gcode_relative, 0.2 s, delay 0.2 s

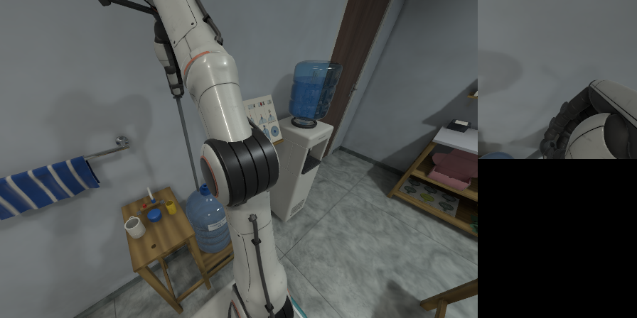R 594 -73 565, -1 0 -100, 93 -37 -1, 5, tips 22 52 177, 34 82 179, 9 76 178, -15 61 79, -31 59 72. Base. Camera 11 104 698, 64 -48 -60, -60 -80 0

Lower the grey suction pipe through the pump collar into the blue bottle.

G91 G1 X5.2 Y-12.5 Z-4.7 A0.0 B0.0 C0.0 S0.0
